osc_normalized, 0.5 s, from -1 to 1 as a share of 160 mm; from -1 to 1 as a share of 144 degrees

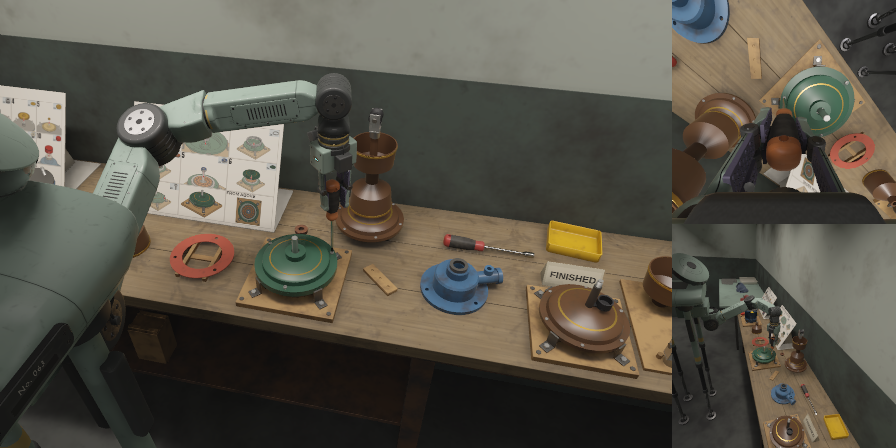R 664 -327 228, 0 0 -100, -72 69 0, 30. Base. Camera -224 -529 934, 74 16 -65, 22 -98 1

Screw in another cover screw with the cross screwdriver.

[-0.007, 0.003, -0.030, 0.000, -0.001, -0.166, 0.64, 0.000, 0.000, 0.000]
